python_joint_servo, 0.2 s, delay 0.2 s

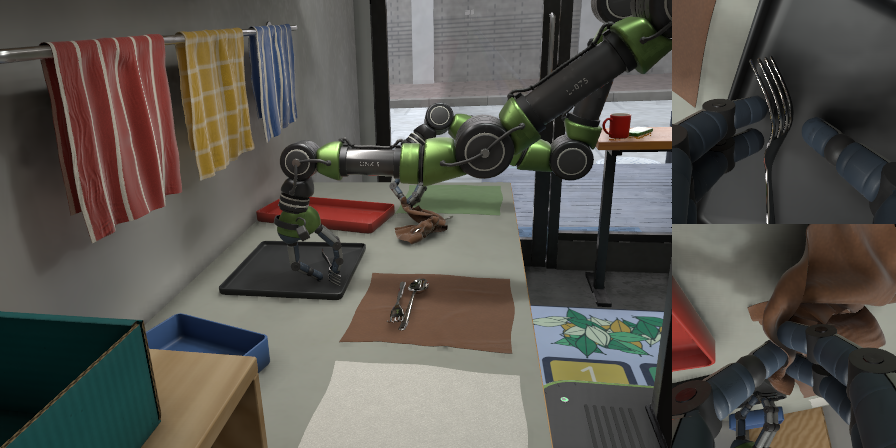R joints 2 8 106 26 -72 -156, 568 -92 68, 0 62 -79, -99 13 10, 0, tips 0 -6 145, 12 5 148, -12 7 147. L joints 3 47 47 -7 -79 -163, 694 265 28, -41 -10 -91, 85 32 -42, 22, tips 0 20 145, 12 -19 147, -12 -20 147. Torso joints 549. Base. Camera 381 1334 515, 24 -91 -33, -97 -24 -6
right.servo_j([0.032, 0.131, 1.855, 0.451, -1.263, -2.730])
right.gripper.move(0.000)
right.move_thumb(0.000, -0.006, 0.145)
right.move_index(0.012, 0.005, 0.148)
right.move_middle(-0.012, 0.007, 0.147)
left.servo_j([0.048, 0.816, 0.813, -0.130, -1.383, -2.849])
left.gripper.move(0.022)
left.move_thumb(0.000, 0.020, 0.145)
left.move_index(0.012, -0.019, 0.147)
left.move_middle(-0.012, -0.020, 0.147)
torso.move(0.549)
base.move(0.000, 0.000, 0.000)

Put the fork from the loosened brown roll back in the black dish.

right.move_thumb(0.000, 0.015, 0.134)
right.move_index(0.012, -0.014, 0.138)
right.move_middle(-0.012, -0.011, 0.138)
left.servo_j([0.048, 0.819, 0.814, -0.129, -1.387, -2.850])
left.gripper.move(0.036)
left.move_thumb(0.000, 0.028, 0.145)
left.move_index(0.012, -0.027, 0.146)
left.move_middle(-0.012, -0.025, 0.146)
